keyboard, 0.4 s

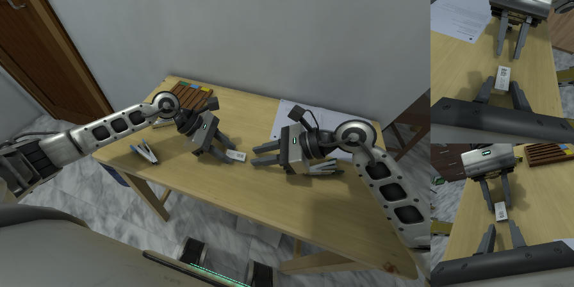R 111 390 260, -74 64 21, 27 0 96, 29. L 38 405 280, 74 64 -21, -27 0 -96, 38. Base. Head 18 52. Camera 421, 0 79 61, 100 0 0

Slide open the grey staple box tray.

R> d1 x6
